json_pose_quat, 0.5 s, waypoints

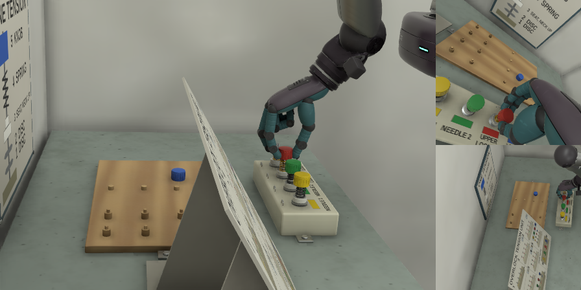R 343 1 78, 0 0 -100, 100 -4 0, 16, tips 15 30 124, 23 61 125, 7 61 125, -10 41 57, -22 42 51. Base. Camera 511 1062 423, -4 -95 -30, -100 3 5
{"arm": {"position": [0.343, 0.001, 0.078], "rotation": [0.000, 0.722, 0.692, -0.002], "gripper": 0.016, "thumb": [0.015, 0.030, 0.124], "index": [0.023, 0.061, 0.125], "middle": [0.007, 0.061, 0.125], "ring": [-0.010, 0.041, 0.057], "little": [-0.022, 0.042, 0.051]}, "base": [0.000, 0.000, 0.000]}

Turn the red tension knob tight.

{"arm": {"position": [0.342, 0.001, 0.078], "rotation": [0.002, 0.895, 0.446, -0.002], "gripper": 0.001, "thumb": [0.017, 0.052, 0.116], "index": [0.022, 0.051, 0.121], "middle": [0.006, 0.050, 0.120], "ring": [-0.010, 0.043, 0.056], "little": [-0.021, 0.041, 0.052]}}
